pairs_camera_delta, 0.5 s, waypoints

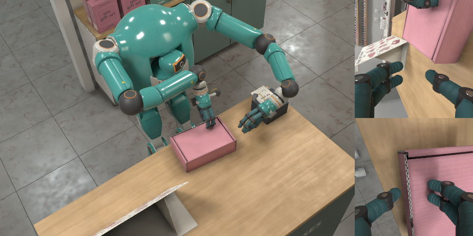R 126 15 1760, 21 81 54, 37 45 -81, 40, tips 0 -29 145, 12 29 147, -12 28 146. L 270 41 1648, -74 67 9, 37 29 88, 33, tips 0 26 145, 12 -24 147, -12 -24 147. Base. Camera 1459, -8 -63 -77

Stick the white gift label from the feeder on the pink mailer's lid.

R: position x=-32 y=-28 z=-50 rotation rx=+4.1 ry=+3.1 rz=-0.4 grip=+1 thumb thumb_x=+0 thumb_y=+0 thumb_z=+0 index index_x=+0 index_y=-1 index_z=+0 middle middle_x=+0 middle_y=+0 middle_z=+0 | L: position x=+64 y=-116 z=+60 rotation rx=-1.8 ry=-1.6 rz=-5.9 grip=-1 thumb thumb_x=+0 thumb_y=+0 thumb_z=+0 index index_x=+0 index_y=+0 index_z=+0 middle middle_x=+0 middle_y=+0 middle_z=+0 | base forward=+0 left=+0 turn_left=+0.0
